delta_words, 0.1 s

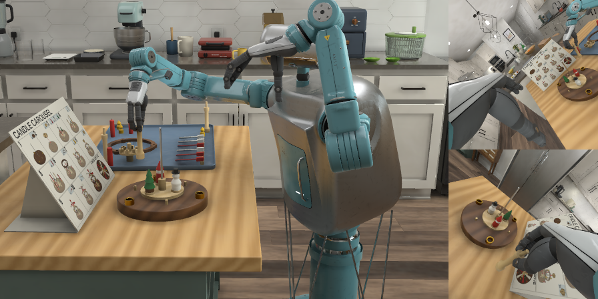R -266 446 1689, 0 100 0, -21 0 -98, 14, tips 16 32 125, 24 61 126, 7 60 125. L 67 246 1248, -25 97 3, 96 26 -12, 96, tips 15 12 123, 21 -106 124, 4 -106 125. Base. Camera 626, 0 30 96, 100 0 0

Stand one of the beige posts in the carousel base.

R right 1 up 2 near 66 cw 2 close 14t502514496i498491497m500494497 L right 0 tipaway 0 B500500500
